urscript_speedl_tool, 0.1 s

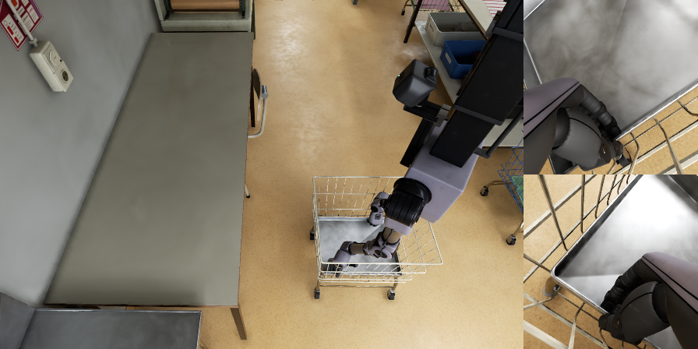R 670 1810 994, 0 89 46, -1 46 -89, 2, tips 15 40 124, 21 56 125, 5 58 125, -11 55 121, -29 53 110. L 392 1811 646, -1 88 -47, -2 -47 -88, 2, tips 15 -39 124, 21 -55 125, 5 -57 124, -11 -55 121, -29 -53 110. Base. Camera 2083, -1 80 60, 100 2 0

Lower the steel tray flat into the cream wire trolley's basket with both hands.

speedl(in_tool([0.004, 0.015, 0.038, 0.00, 0.00, 0.00]), a=5) # right
rq_move(255) # right
set_thumb([0.000, 0.000, 0.000]) # right
set_index([0.000, 0.000, 0.000]) # right
set_middle([0.000, 0.000, 0.000]) # right
set_ring([0.000, 0.000, 0.000]) # right
set_little([0.000, 0.000, 0.000]) # right
speedl(in_tool([0.006, -0.019, 0.040, 0.00, 0.00, 0.00]), a=5) # left
rq_move(255) # left
set_thumb([0.000, 0.000, 0.000]) # left
set_index([0.000, 0.000, 0.000]) # left
set_middle([0.000, 0.000, 0.000]) # left
set_ring([0.000, 0.000, 0.000]) # left
set_little([0.000, 0.000, 0.000]) # left
set_base([0.000, 0.000, 0.00])
